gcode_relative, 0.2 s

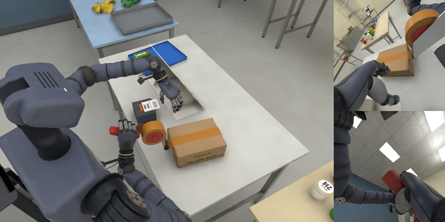R 327 152 291, 54 81 25, 11 -36 93, 0, tips -6 20 121, 20 35 75, 5 31 74, -8 23 72, -18 24 77. L 578 114 192, 0 0 -100, 0 100 0, 72, tips 15 -3 124, 21 -90 126, 4 -90 125, -13 -91 122, -27 -91 109. Base. Camera 28 -435 1024, 46 48 -75, 70 -72 -3

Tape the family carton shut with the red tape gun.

T1 G91 G1 X-1.1 Y0.1 Z-14.1 A-1.9 B-3.4 C0.4 S0.0
T2 G91 G1 X0.0 Y0.0 Z0.0 A0.0 B0.0 C0.0 S71.1
